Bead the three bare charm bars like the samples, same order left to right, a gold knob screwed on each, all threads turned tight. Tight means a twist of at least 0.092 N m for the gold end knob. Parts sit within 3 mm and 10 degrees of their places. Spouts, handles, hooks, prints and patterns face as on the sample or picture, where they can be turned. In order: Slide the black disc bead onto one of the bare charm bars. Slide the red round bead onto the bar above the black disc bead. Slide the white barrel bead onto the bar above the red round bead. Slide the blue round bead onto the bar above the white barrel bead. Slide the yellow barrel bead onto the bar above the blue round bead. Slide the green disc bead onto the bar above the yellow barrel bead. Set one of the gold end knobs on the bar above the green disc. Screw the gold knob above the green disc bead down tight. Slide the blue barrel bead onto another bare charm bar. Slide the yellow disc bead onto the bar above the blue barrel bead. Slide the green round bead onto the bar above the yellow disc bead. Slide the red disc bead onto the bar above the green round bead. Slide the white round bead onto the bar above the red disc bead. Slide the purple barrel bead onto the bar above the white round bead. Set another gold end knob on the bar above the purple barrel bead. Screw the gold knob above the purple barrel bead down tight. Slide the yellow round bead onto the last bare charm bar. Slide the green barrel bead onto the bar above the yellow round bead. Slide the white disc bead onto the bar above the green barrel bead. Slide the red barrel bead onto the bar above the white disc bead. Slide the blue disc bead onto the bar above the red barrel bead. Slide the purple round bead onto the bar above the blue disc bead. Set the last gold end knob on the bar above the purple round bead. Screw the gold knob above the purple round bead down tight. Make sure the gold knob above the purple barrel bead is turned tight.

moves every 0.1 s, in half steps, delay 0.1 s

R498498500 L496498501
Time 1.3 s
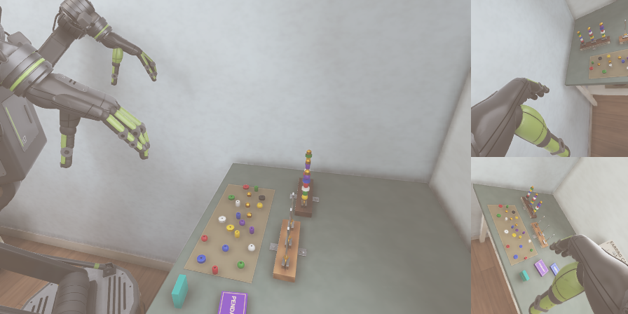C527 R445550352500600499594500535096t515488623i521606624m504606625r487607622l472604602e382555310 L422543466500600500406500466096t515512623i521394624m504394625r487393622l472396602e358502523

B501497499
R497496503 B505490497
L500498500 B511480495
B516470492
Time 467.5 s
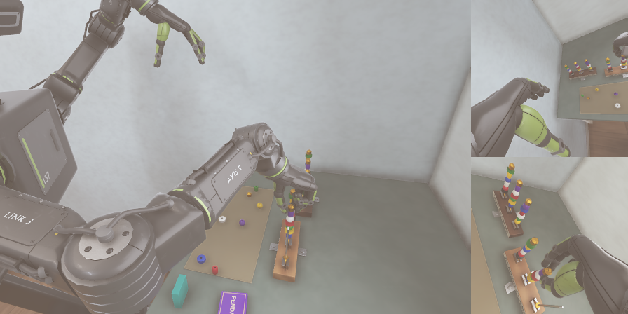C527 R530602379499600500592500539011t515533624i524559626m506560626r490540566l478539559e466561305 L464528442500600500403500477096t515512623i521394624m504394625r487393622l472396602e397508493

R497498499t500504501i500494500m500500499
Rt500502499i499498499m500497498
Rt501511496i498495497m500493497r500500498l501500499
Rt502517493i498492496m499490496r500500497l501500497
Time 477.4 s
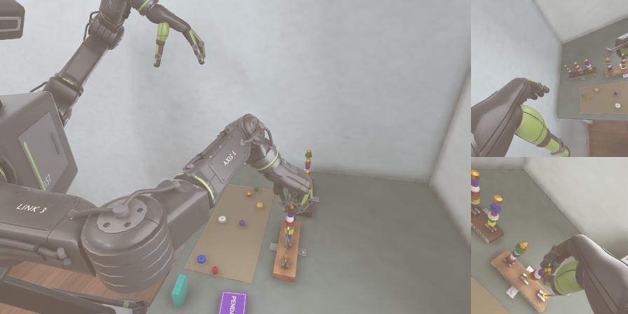C527 R530602378499600500600501494005t515537624i525557625m506556624r490542556l478542551e468560313 L464528441500600500403500477096t515512623i521394624m504394625r487393622l472396602e397509493

R499496503500522500500
hold
hold
R499494503500514500500
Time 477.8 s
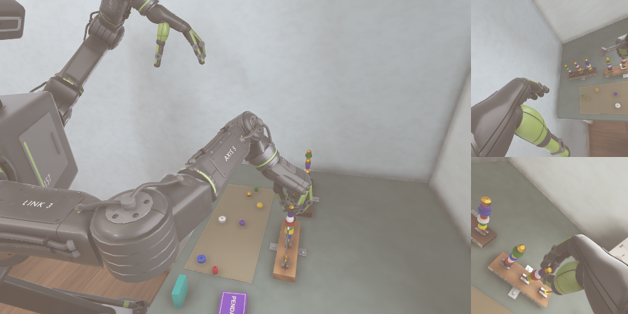C527 R530602379499600500599501484005t514537624i525556625m506557625r490543556l478542551e469559315 L464528442500600500403500477096t515512623i521394624m504394625r487393622l472396602e397509493

R499494503500524500500
R499496503500518500500
Rt508524490m500489495
hold
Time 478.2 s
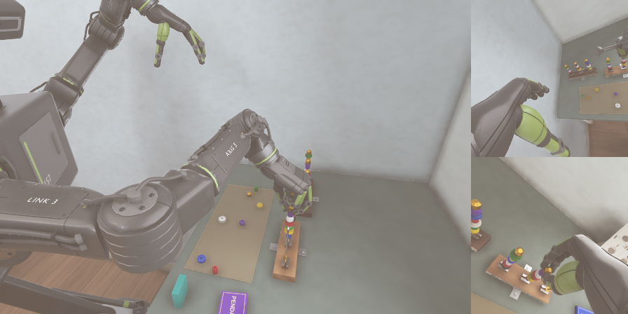C527 R530602379499600500596501472004t513537624i525556625m506557625r490543556l478542551e469559318 L464528442500600500403500477096t515512623i521394624m504394625r487393622l472396602e397509493

hold
R499496503500508500500
R499494503500514500500
R499494503500510500500t510524490i496490496m499488494
hold
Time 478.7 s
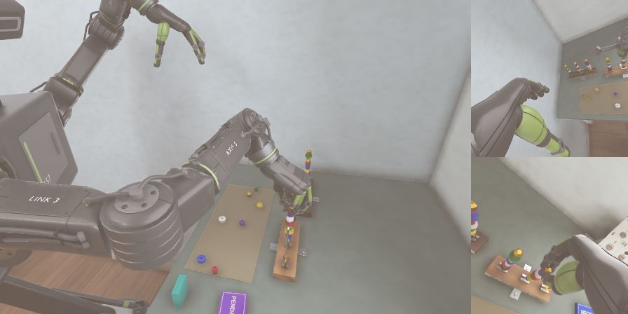C527 R530602379499600500594501467005t513537624i525556625m507558625r490543556l478542551e470559320 L464528442500600500403500477096t515512623i521394624m504394625r487393622l472396602e397509493

R498496501502502499500
R498496501
hold
R498496501500502500500
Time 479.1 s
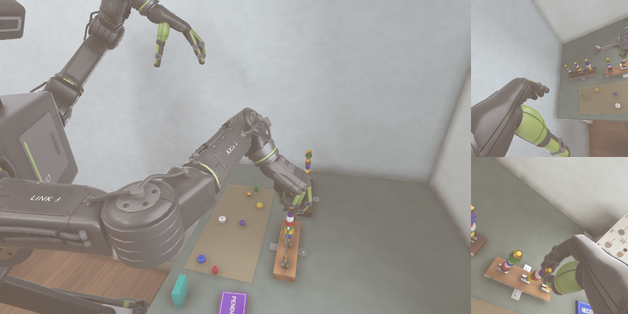C527 R530602379499600500594501466005t514537624i523556625m507558625r490543556l478542551e470559320 L464528442500600500403500477096t515512623i521394624m504394625r487393622l472396602e397509493

R498496501500508500500
R498496501500514500500
hold
R500496500500504500500
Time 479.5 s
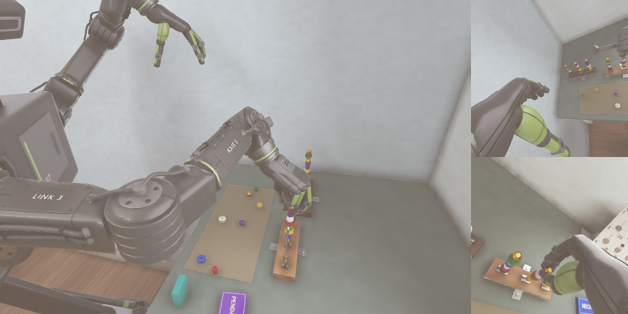C527 R530602379499600500592501460006t514537624i523556625m507559625r490543556l478542551e470559322 L464528442500600500403500477096t515512623i521394624m504394625r487393622l472396602e397509493

hold
Rt511525489i498490496
Rt508519493i498493497m499490495
R500496500500498500500t503507498i499498499m500496498
R500496500500492500500t500499500i500501500m500501500
R497496499500486500500t500497500i500503500m500503500
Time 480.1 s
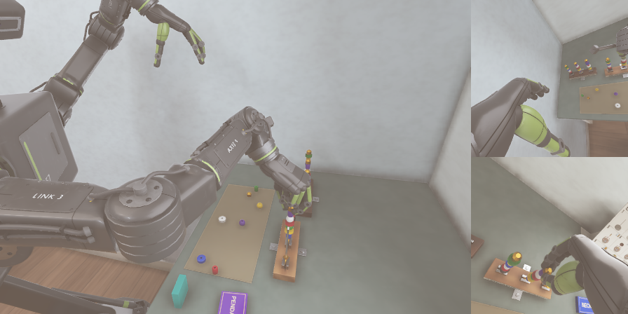C527 R530602379499600500592501461007t513536624i523557625m506559625r490543556l478542551e470559321 L464528442500600500403500477096t515512623i521394624m504394625r487393622l472396602e397509493

R497498499500478500500t501496500i500505500m500505500e496496478
R497498499500456500500t501493500i500508500m500507500r500500503l500498504
R497498499500436500500t501494500m500505500r500499503l500499503
R497500497500428500500t501497500i500503501m500502500r500498507l501498506
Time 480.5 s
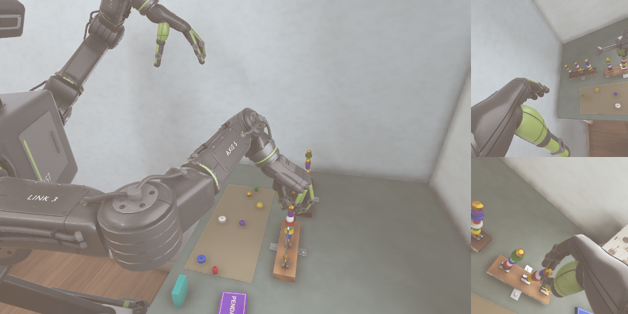C527 R530602379499600500599501486020t514530624i524563625m506565626r490542557l478541553e468559314 L464528442500600500403500477096t515512623i521394624m504394625r487393622l472396602e397509493

R499498496502432499500m500499500r500499504l501500503
R499498498502458499500r500500504l500500503
Rr500500502l500500502
Rr500500502
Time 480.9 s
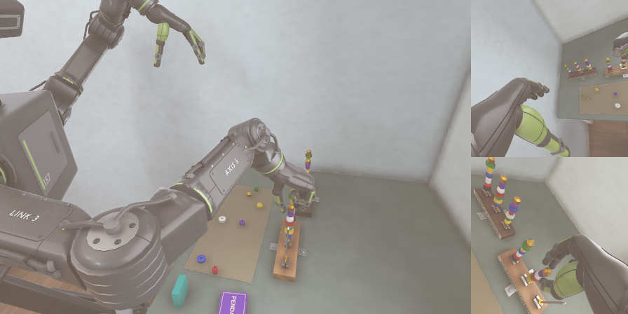C527 R530602379500600500597500525022t515528624i524565626m506565626r490541563l478540557e467561308 L464528441500600500403500477096t515512623i521394624m504394625r487393622l472396602e397509493

Rr500500502
Rt500505500i500494500m500495500r500499502l501499502
R497496497
Rt500505500i500493500m500494500
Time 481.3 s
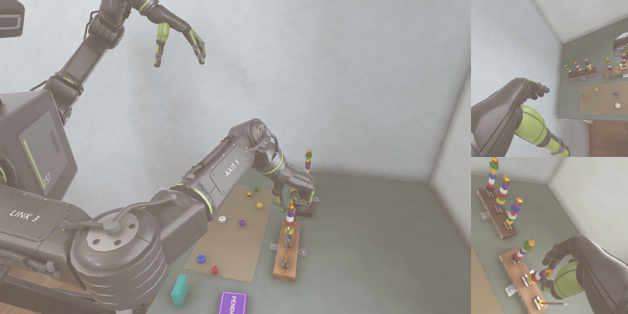C527 R530602379500600500597500525017t515530625i524562626m506563626r490540565l479539559e467561307 L464528442500600500403500477096t515512623i521394624m504394625r487393622l472396602e397509493

R497496497501500502500t500505500i500493500m500494500
Rt500505500i500493500m500494500
Rt500501500i500496499m500498499
Rt501510497i498494497m499494497r500500499l500501499
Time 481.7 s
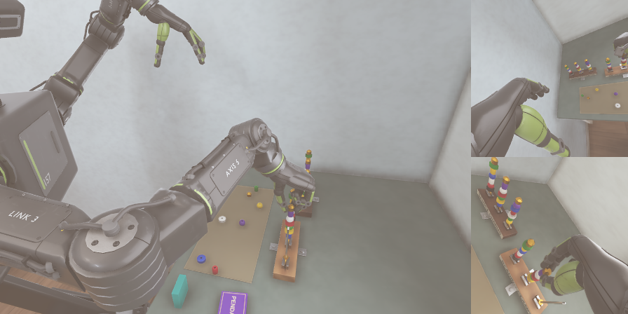C527 R530602379499600500597501525009t515534625i525556627m507559627r490540566l479539560e467561307 L464528442500600500403500477096t515512623i521394624m504394625r487393622l472396602e397509493

Rt502519492i497491495m499490494r500500497l500500497
Rt503524489i497488494m499487493l501500497
Rt502522490r500500497l501500497
Rt502522491m499486493r500500497l501501497
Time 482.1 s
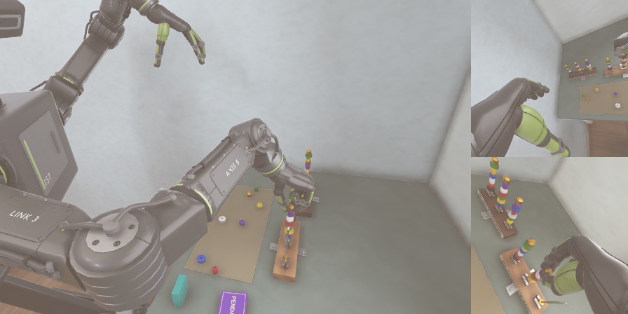C527 R530602379498600500597501525005t516537624i524554625m506559625r490540563l479539557e467561307 L464528442500600500403500477096t515512623i521394624m504394625r487393622l472396602e397509493

Ri498490496
R499496498499504498500r500500497l500500498
R499496498499524498500l500500498e506488515
R499496498500544500500t501522491r500501497l500500498
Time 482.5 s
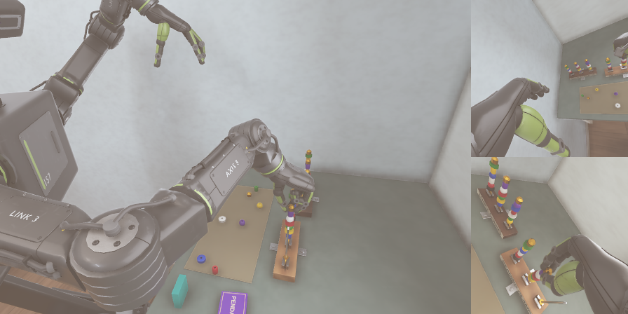C527 R530602379499600500598501522004t516537624i525553625m505558625r490540560l479540554e467560308 L464528442500600500403500477096t515512623i521394624m504394625r487393622l472396602e397509493

R499496498500554500500
R499494498500552500500t503522491i496489496m501489495l500501498
R499494498500532500500
Ri497491496m500487494r499501499
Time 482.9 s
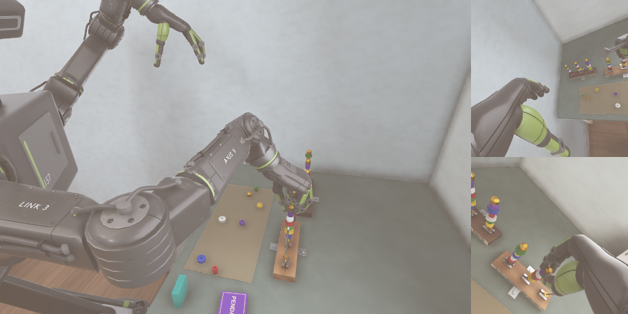C527 R530602379499600501599501486003t513537623i524552625m506559625r490541557l479540552e469559315 L464528442500600500403500477096t515512623i521394624m504394625r487393622l472396602e397509493

R499494496500502500500
Rt507522491r500501499l500501499
R500494496500502500500
R500496496500516500500
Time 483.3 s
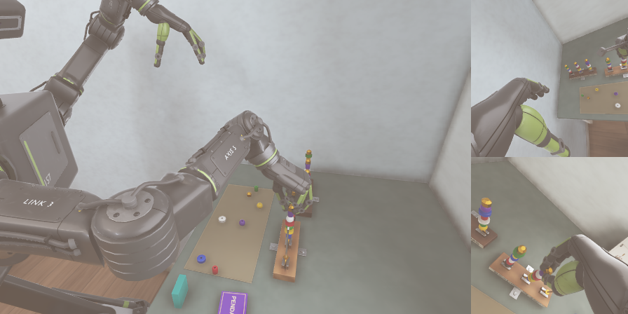C527 R530602379499600500599501483003t513537623i524552624m505558625r490542556l478541551e469559315 L464528442500600500403500477096t515512623i521394624m504394625r487393622l472396602e397509493

R499494496500528500500t507522491i497492497r500501499
R498494494500522500500
hold
Rt509522491i497494497m500485492
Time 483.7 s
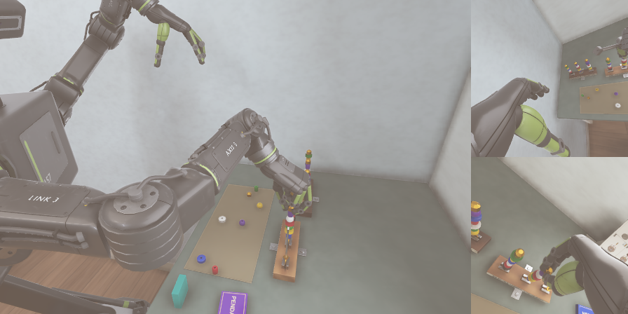C527 R530602379499600501595501469002t512538623i524551624m505559626r490543556l478542550e469559319 L464528442500600500403500477096t515512623i521394624m504394625r487393622l472396602e397509493

hold
R497498497
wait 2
Rt509521491m500483492
Rt508518493i498494498m500486493
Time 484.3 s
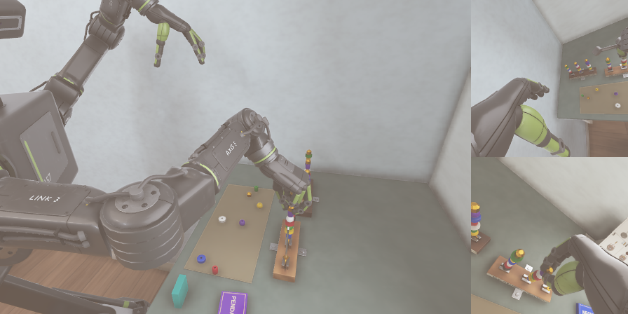C527 R530602380499600501595501469002t513538623i524551624m505560626r490543556l478542550e469559319 L464528442500600500403500477096t515512623i521394624m504394625r487393622l472396602e397509493

R500496494500496500500t503508498i499498499m501494498
R499496492498492501500t496498500i500501500m501501500
R498496490500488500500t493495500i501504500m501503500
R498496490500480500500t494494500i500505500m500505500
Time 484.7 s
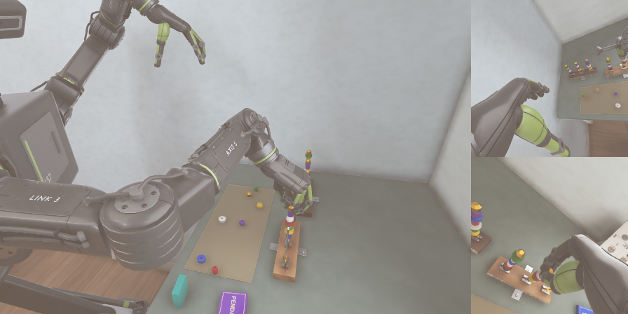C527 R530602380499600500596501473004t518538624i524552624m504561626r490543556l478542550e469559318 L464528442500600500403500477096t515512623i521394624m504394625r487393622l472396602e397509493

R499498492501460502500t497492500i501512500m501507499r500500503l501498502
R498500494501440502500t499492500i501512500m501504499r500499504l501498505
R497500497500450500500t501495501i500511501m501501500r500498507l500499504
Rt501499501i499503501r500499504l500499506
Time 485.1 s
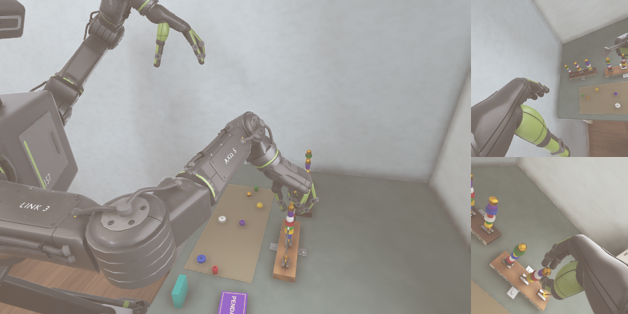C527 R530602378499600500600501504023t513528624i525565625m505567625r490542559l479540554e467561310 L464528441500600500403500477096t515512623i521394624m504394625r487393622l472396602e397509493

Ri499499500m501499500r500500504
Rt501501500i499497500r500500502l501500504
Rr500500502
Rr500500502l500500501
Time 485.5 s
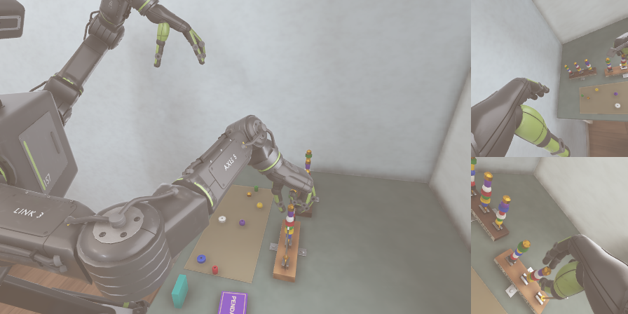C527 R530602379499600500600501509023t514528624i524566625m506566625r490541564l479539559e467561310 L464528442500600500403500477096t515512623i521394624m504394625r487393622l472396602e397509493

Rt500505500i500495500m500495500r500499502
hold
R498498501t500505500i500495500m500495500
Rt500505500i500495500m500495500
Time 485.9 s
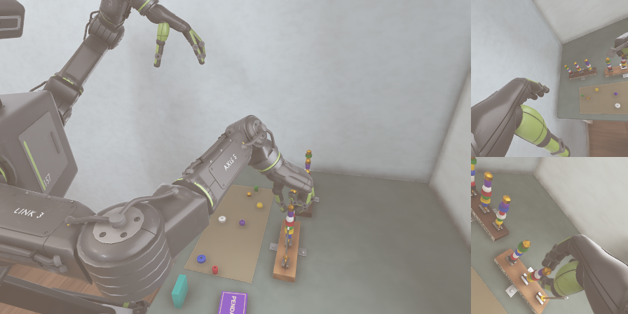C527 R530602379499600500600501509013t515533624i524561625m506561625r490540566l478539560e467561310 L464528442500600500403500477096t515512623i521394624m504394625r487393622l472396602e397509493

Rt500504500i500495500m500495500
Rt501500500m500500499
Rt501509497i499496498m500496498r500500499
Rt502519493i498492497m499492496r500500497l501500497
Rt502522491i498491496m499490495
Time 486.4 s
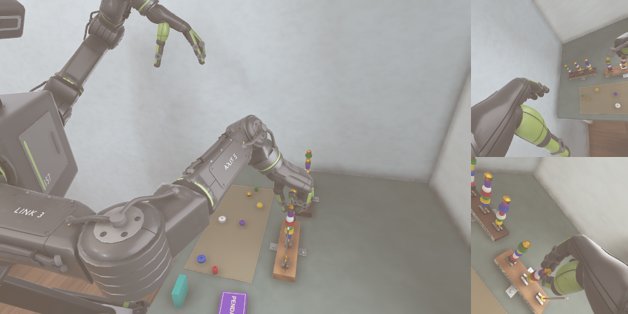C527 R530602379499600500600501509009t515535624i524558625m507559625r490540566l479539559e467561310 L464528442500600500403500477096t515512623i521394624m504394625r487393622l472396602e397509493

Rt501518493m499492496r500500497
Rm500492497r500500497l501500497
hold
R500496500500508500500r500500497
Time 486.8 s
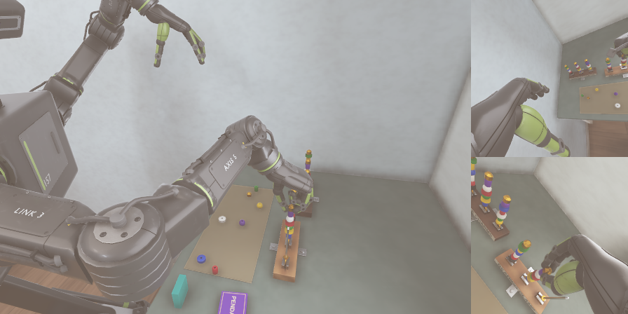C527 R530602379499600500600501509006t516536624i524558625m506558625r491540561l479539555e467561310 L464528442500600500403500477096t515512623i521394624m504394625r487393622l472396602e397509493

R500496500500530500500r499500497l500500498
R498496501500548500500e510488537
R497496499500554500500t502519493i498491497r500501498l500501498
R497496499499546498500m499492496
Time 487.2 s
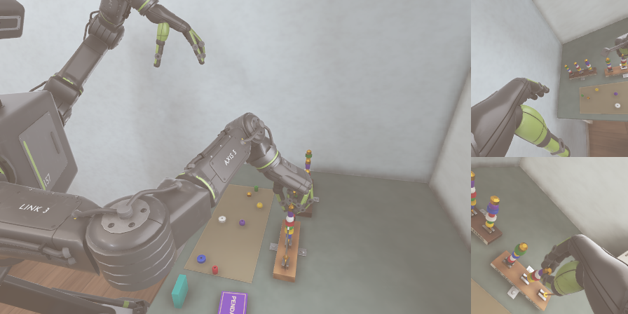C527 R530602379499600500599501484006t513536624i524557625m506558625r490540558l479539553e469559316 L464528442500600500403500477096t515512623i521394624m504394625r487393622l472396602e397509493

R499496498499526498500m499491496r500501499l500501499
Rt506520492m500490495r499501499l500501499
Rt507523491i498491496m500489494
Rt508525490i498489496m500488494r500501499l500501499
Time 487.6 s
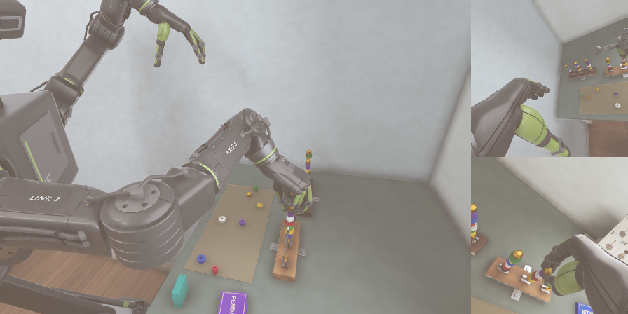C527 R530602379500600500595500468006t512537624i523556625m506558625r490541557l479541552e470559319 L464528442500600500403500477096t515512623i521394624m504394625r487393622l472396602e397509493

R499496496500506500500r500501499
R499496498500518500500t508525489r500502499
R499496498500524500500
R497496499500516500500
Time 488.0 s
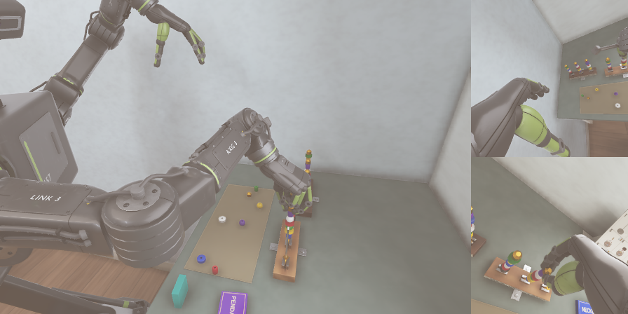C527 R530602379500600500592500460005t512537624i524555625m507558625r490543556l478541551e470559322 L464528442500600500403500477096t515512623i521394624m504394625r487393622l472396602e397509493

hold
Rt510525489m498486493
hold
R499496496500504500500
R499496496500518500500
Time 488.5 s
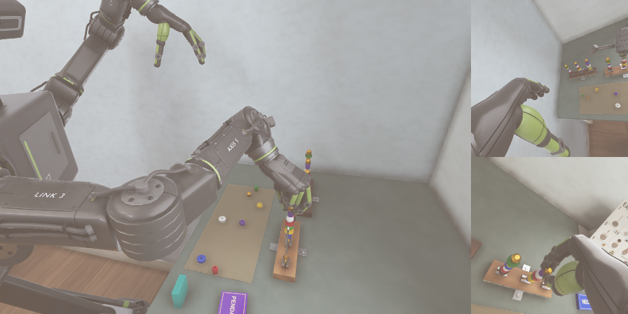C527 R530602379500600500590500456005t511537623i524555625m506559625r490543556l478541551e470560323 L464528442500600500403500477096t515512623i521394624m504394625r487393622l472396602e397509493

R499496496500524500500t511525489i497490495
R499496496500516500500
hold
Rt513525489
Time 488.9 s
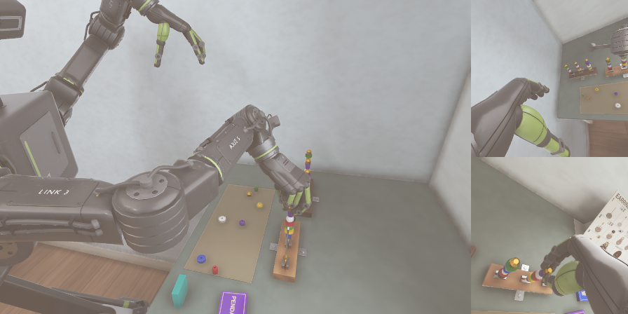C527 R530602379500600500584500445005t511537623i524555624m506559625r490543556l478541551e470560326 L464528442500600500403500477096t515512623i521394624m504394625r487393622l472396602e397509493

hold
R499494496500504500500
R499494496500510500500
R499494496500514500500t514525489
hold
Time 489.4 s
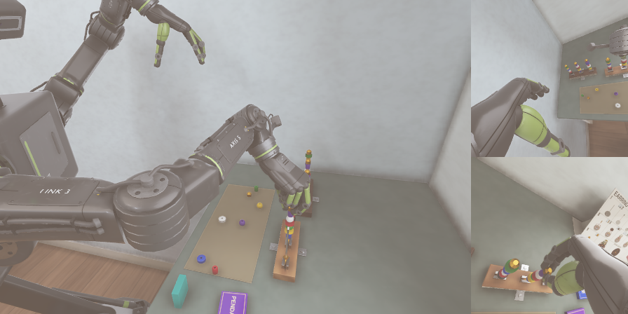C527 R530602379500600500581501442005t511537623i524555624m506559625r490543556l478541551e470560328 L464528442500600500403500477096t515512623i521394624m504394625r487393622l472396602e397509493

hold
R499496496500498500500t513522491i497491496m499488494
R499496496500494500500t506509497i499496499m500495498
R499496496500486500500t500499500i500501500m500501500
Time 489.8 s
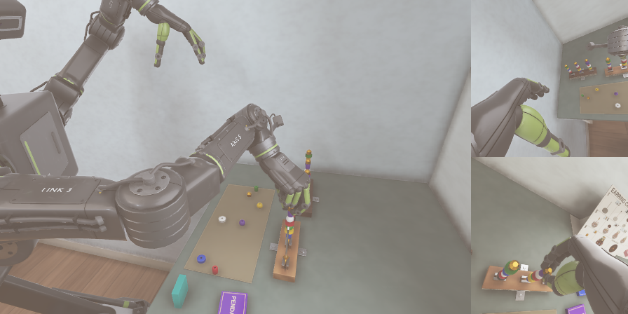C527 R530602379500600500581501442005t511537623i524555624m505559625r490543556l478541551e470560327 L464528442500600500403500477096t515512623i521394624m504394625r487393622l472396602e397509493

R499496496500476500500t500497500i500503500m501503500
R499496496501452502500t500496500i500505500m500504500e496494456
R497498497501430502500t502493500i500508500m500506500r500499504l500500502
R497498497500418500500t504493500i500508500m500504500l500499503
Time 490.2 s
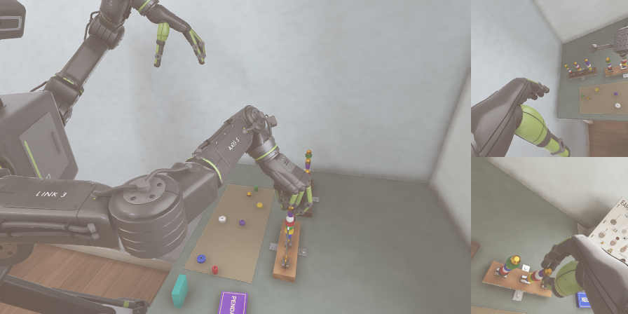C527 R530602379499600500594501465014t511533624i524559625m506562625r490543556l478541551e469559318 L464528442500600500403500477096t515512623i521394624m504394625r487393622l472396602e397509493

R496500500500416500500t504496501i500504501r500498507l501498506
R498498501502416499500t502499501
R498498501502422499500t501501500r500501503l500500503e485508454
R497498499502452499500r500500502l500500502
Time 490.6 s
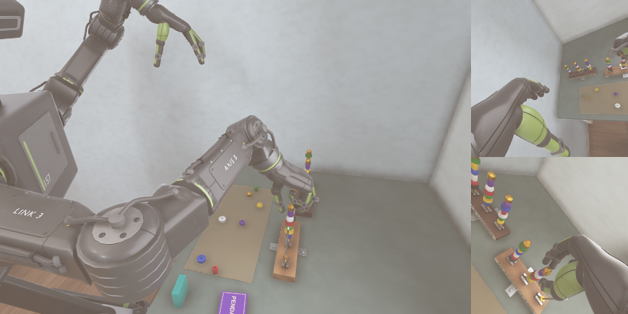C527 R530602379499600500596501526023t514527625i524565626m506566625r490541563l479539557e466561306 L464528442500600500403500477096t515512623i521394624m504394625r487393622l472396602e397509493

Rr500500502l500500502
Rr500499502
R498498501500500500500
R498498501
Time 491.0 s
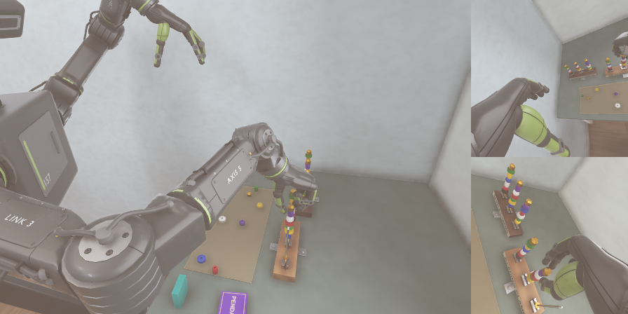C527 R530602379500600500592500540022t515528624i524565626m506566625r490541566l478540559e466561305 L464528442500600500403500477096t515512623i521394624m504394625r487393622l472396602e397509493

hold
Rt500504500i500494500m500495500
hold
Ri500494499m500495500
Rt500503500i500494499m500495500
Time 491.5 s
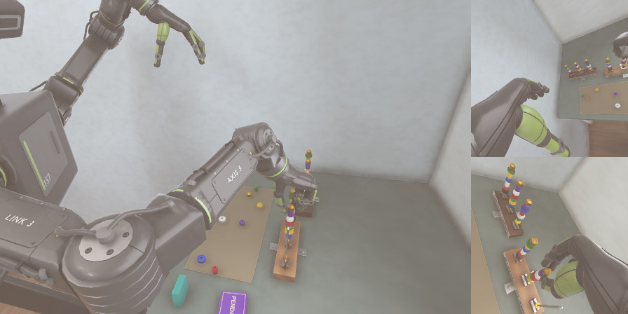C527 R530602379499600500592500540013t515532624i524559625m506561625r490541566l478540559e466561305 L464528442500600500403500477096t515512623i521394624m504394625r487393622l472396602e397509493

R497498499t500503500i500495500m500495500
Rt500503500i499501500m500495500
Rt501504499i499498499m500498499
Rt502514495i498493497m500493496r500500498l500500498
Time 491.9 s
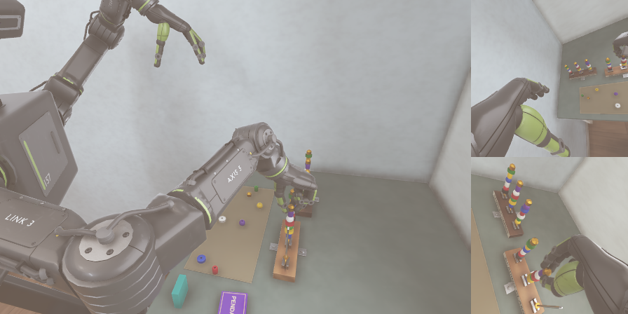C527 R530602379500600500592500540009t515534624i524557625m506558626r490541566l478540559e466561305 L464528442500600500403500477096t515512623i521394624m504394625r487393622l472396602e397509493

Rt503524490i497487495m499488493r500500497
Rt503525489i497487495m499487493l501500497
R497496499t503525489i497487494m499486493r500500497
Rt503524490i498487495r500500497l501501498
R499496498500504500500l500501498
